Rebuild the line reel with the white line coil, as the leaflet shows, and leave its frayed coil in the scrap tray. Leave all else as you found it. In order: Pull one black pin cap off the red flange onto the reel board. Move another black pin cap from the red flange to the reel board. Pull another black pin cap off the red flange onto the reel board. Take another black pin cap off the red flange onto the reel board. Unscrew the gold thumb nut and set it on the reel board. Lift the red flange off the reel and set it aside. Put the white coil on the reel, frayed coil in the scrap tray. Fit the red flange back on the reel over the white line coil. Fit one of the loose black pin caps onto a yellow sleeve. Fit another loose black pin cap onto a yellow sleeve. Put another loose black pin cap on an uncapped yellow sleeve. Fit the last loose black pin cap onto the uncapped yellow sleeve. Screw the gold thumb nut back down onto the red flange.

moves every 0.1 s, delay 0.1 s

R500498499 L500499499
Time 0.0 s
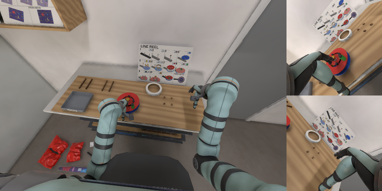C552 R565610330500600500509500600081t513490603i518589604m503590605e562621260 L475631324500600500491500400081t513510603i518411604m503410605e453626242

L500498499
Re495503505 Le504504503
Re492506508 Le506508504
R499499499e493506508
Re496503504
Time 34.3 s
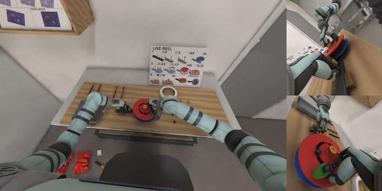C552 R514649338494600503440494580009t515524590i515555592m506537562e590604276 L470655340528596506406529483000t512460602i518457606m503458604e416617268

R501496502
hold
R500500501t501500500
R500504501500500503500
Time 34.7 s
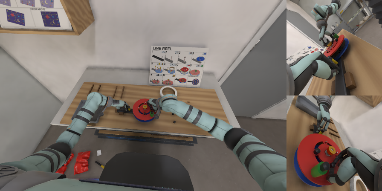C552 R514648338498600502440497580010t514524591i515555592m506537562e590604277 L470655340528596506406529483000t512460602i518457606m503458604e416617267

R501506502500500505500
R501504502500500504500
hold
hold
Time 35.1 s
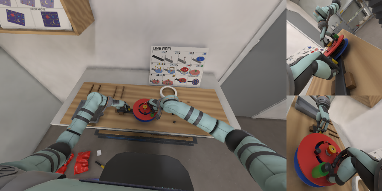C552 R514649338493600503440493580010t515524591i515555592m506537562e591604275 L470655340528596506406529483000t512460602i518457606m503458604e416617268

Rt500501500
hold
Ri500501500
hold
Rt499500500
Rt500502500i500498500
R500502501500499500500t500504500i500495500
hold
R500502500499499499500t500498500i500499500
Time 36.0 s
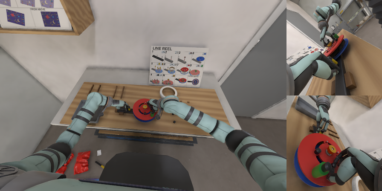C552 R514649338492600503440493579007t514526590i515553591m506537562e591604275 L470655340528596506406529483000t512460602i518457606m503458604e416617268

Rt501503498i501497498m500500499
Rt501508496i501493496m500500497
R500502502t501513494i502489494
Rt501511495m500500497
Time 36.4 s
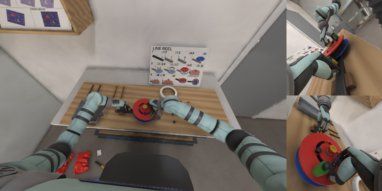C552 R514650337493600502439494579003t515528589i515550590m506537561e591604275 L470655340528596506406529483000t512460602i518457606m503458604e416617267

Rt501512495i502489495m500500497
Ri502488494
R500501501500500500500t502512494m500500497
hold
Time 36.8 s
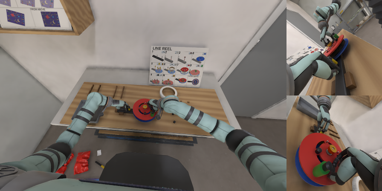C552 R514650338493600503439494579002t515528589i516550590m506537557e591604276 L470655340528596506406529483000t512460602i518457606m503458604e416617268

R499501501501500500500t502513494i498489494m500500498
R498499501504500501500m500500498
R498497501508501502500
R499498500511501504500
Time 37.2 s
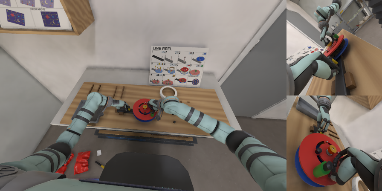C552 R514649337492600506439491579001t514529589i515549590m506537555e592605274 L470655340528596506406529483000t512460602i518457606m503458604e416617267

R500500500511501506500m500501499
hold
R500500501502500502500
hold
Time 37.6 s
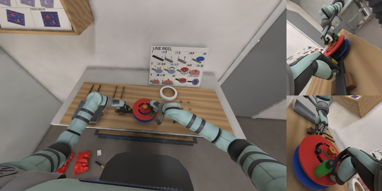C552 R514649338486597519441476577001t514529589i515549591m506538553e593609268 L470655340528596506406529483000t512460602i518457606m503458604e416617268

R500500502500500500500
hold
hold
hold
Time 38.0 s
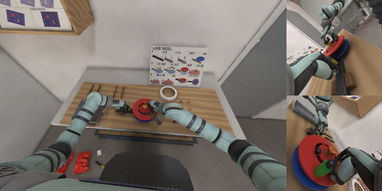C552 R514649338485597520441475577001t514529589i515549591m506538553e593609268 L470655340528596506406529483000t512460602i518457606m503458604e416617267

hold
R499501502
hold
hold
R499499502493500495500t502511495i502489493
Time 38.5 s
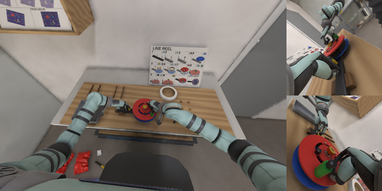C552 R514649338485597520441475577001t514530589i515549591m506538553e593609268 L470655340528596506406529483000t512460602i518457606m503458604e416617268

R499498502488500491500t502509497i502491495
R499498502491500493500t502507498i500492496
R499499502t503505499i498493496
Ri499494496
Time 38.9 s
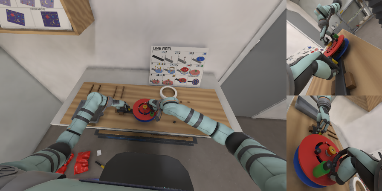C552 R514648337494599508440490579002t514529590i517549591m506538553e591606273 L470655340528596506406529483000t512460602i518457606m503458604e416617267

Rt502505498i500495497
hold
Rt501505498i501496498
hold
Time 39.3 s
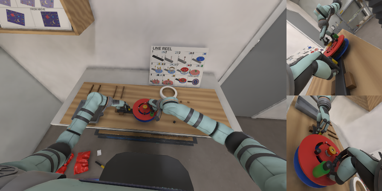C552 R514648338494599508440490579003t516528590i515549591m506538553e591606274 L470655340528596506406529483000t512460602i518457606m503458604e416617267

R500498501498500499500t500504498
R500495501497500498500i500496498
R499493502
R499490502
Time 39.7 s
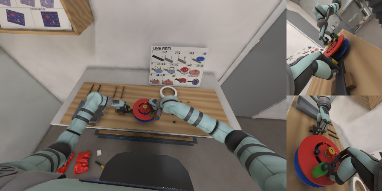C552 R514647337496600506440493579003t516528590i515549591m506538553e591605275 L470655340528596506406529483000t512460602i518457606m503458604e416617267

R500482501
R502476500
R513475494
R526478485501500501500
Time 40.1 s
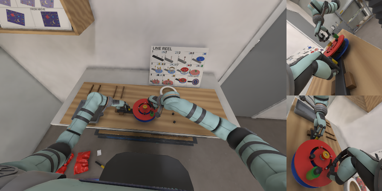C552 R515638337496600506440493579003t516528590i515549591m506538553e592602277 L470655340528596506406529483000t512460602i518457606m503458604e416617267

R536487478
R541499475501500501500
R537515478
R529530483
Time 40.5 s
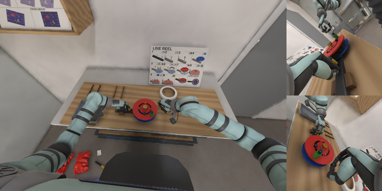C552 R531635327494599509440490579003t516528590i515549591m506538553e607599267 L470655340528596506406529483000t512460602i518457606m503458604e416617268

R516540491500500500500
R505544498
R500540501
R500532501
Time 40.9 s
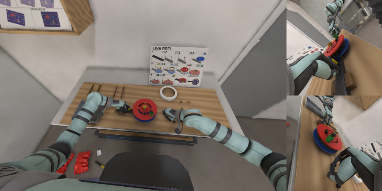C552 R537652323494599509440489579003t516528590i515549591m506538553e611603256 L470655340528596506406529483000t512460602i518457606m503458604e416617268

R500525501
R499518502
R500509501
R500502501
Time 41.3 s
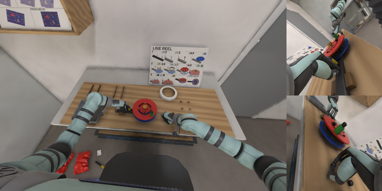C552 R537663323494599509440489579003t516528590i515549591m506538553e607607254 L470655340528596506406529483000t512460602i518457606m503458604e416617267

hold
hold
R500500501500499500500t500502500i500498499
Rt500501500i500499500
R500500502499499500500t500499500i500501500
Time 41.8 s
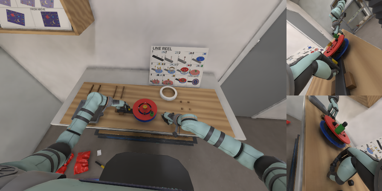C552 R537663323494599509439489579003t516528590i515550591m506538553e607607253 L470655340528596506406529483000t512460602i518457606m503458604e416617268

Rt500498500i500501500
Rt500497500i500502499
R499497501500499500500t500496500i500502499
R499482501500494500500i500502499
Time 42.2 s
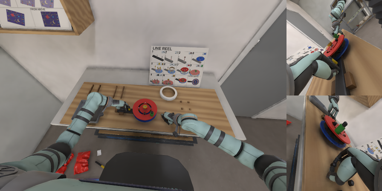C552 R537662323494599508439490578006t516526590i515552591m506538553e608606254 L470655340528596506406529483000t512460602i518457606m503458604e416617267

R500466502500488499500t500499500i500502500m500499503
R500456502499480499500t499500501m500499506
R498452502499473499500m500499506
R492456504499468498500i499501501m500500505
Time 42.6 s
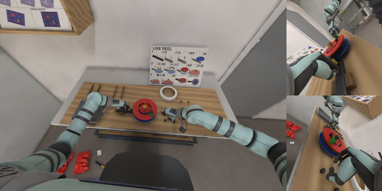C552 R537647323494600507422491562008t515524590i515554591m506537557e614595262 L470655340528596506406529483000t512460602i518457606m503458604e416617268

R483464506498465498500m500500504
R469478508498465498500
R457489510498465498500
R450495510498465498500
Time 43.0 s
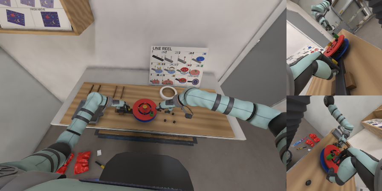C552 R526635325495600503401494514009t515524591i514555592m506536562e612578280 L470655340528596506406529483000t512460602i518457606m503458604e416617267

R449499510499465498500
R455507509499469498500
R464515507499475499500
R479522504500486500500
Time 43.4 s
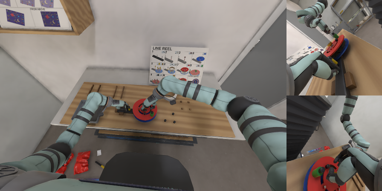C552 R506636328497600499406497465009t515524591i514555592m506536562e588580296 L470655340528596506406529483000t512460602i518457606m503458604e416617267

R492527502501496500500
R499524501
R501517501
R501512501503501499500
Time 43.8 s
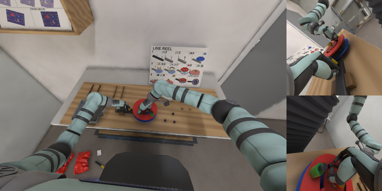C552 R502647328497600499410497457009t515524591i514555592m506536562e577586297 L470655340528596506406529483000t512460602i518457606m504458604e416617267

R499508500506500499500
Rt500499500
hold
hold
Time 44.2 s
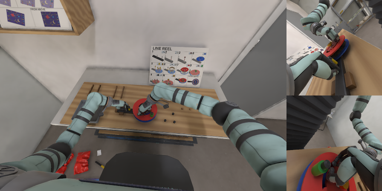C552 R502649328498600504410500457009t515524590i515554591m506536562e577587296 L470655340528596506406529483000t512460602i518457606m504458604e416617267

hold
R501502501i500501501
hold
Rt500499501
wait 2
R500500501497500500500i500502501
R500498501494500501500
R500497501t500499501i499502501
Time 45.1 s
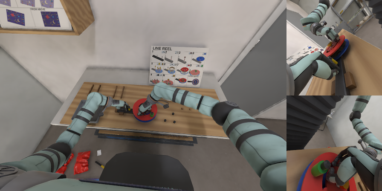C552 R502649328498600502410499457009t514524590i515554591m506536562e577587296 L470655340528596506406529483000t512460602i518457606m503458604e416617267

R499496500i499500500
Rt500500501i500499500
R500501501t500501500
R500504500503500499500
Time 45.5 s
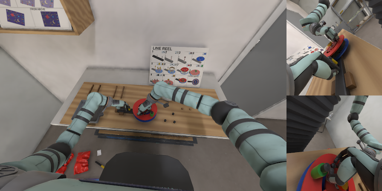C552 R502648328497600499410497457011t514523591i514556592m506537562e576587296 L470655340528596506406529483000t512460602i518457606m504458604e416617267

R500505500505500499500
R500504500t500500499
R500503501501500500500
hold
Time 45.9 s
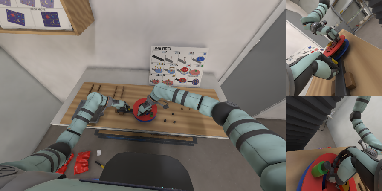C552 R502649328498600504410500457009t514524590i515555592m506537562e577588296 L470655340528596506406529483000t512460602i518457606m503458604e416617268

hold
R501502501t500500501
hold
hold
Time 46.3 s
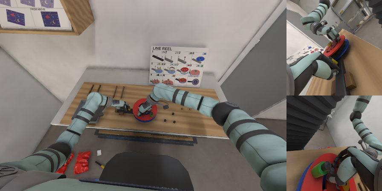C552 R502649328498600504410500457009t514524590i515554591m506537562e577588296 L470655340528596506406529483000t512460602i518457606m504458604e416617267

Rt500502501i500498501
R501502502500499499500t500504500i500495500
hold
Rt500499500i500499500
Rt501504498i501495498m500500499
Rt501510495i502491495m500500497
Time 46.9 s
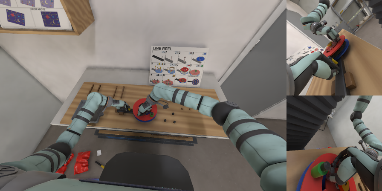C552 R502649328498600505410500456006t514526590i515552592m506537562e577587296 L470655340528596506406529483000t512460602i518457606m503458604e416617268

Rt502514493i503488493
Rt501510496i501492496m500500497
Rt501511496i501491495m500500497
Rt501511495i500490494
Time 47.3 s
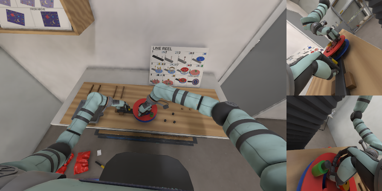C552 R502650328498600505410501456003t515528589i517550590m506537559e577587296 L470655340528596506406529483000t512460602i518457606m504458604e416617267

R501501501499500501500t502513494i502487493m500500497
R501499502494500506500
R501498502489501511500
R501498502490501513500m500500498
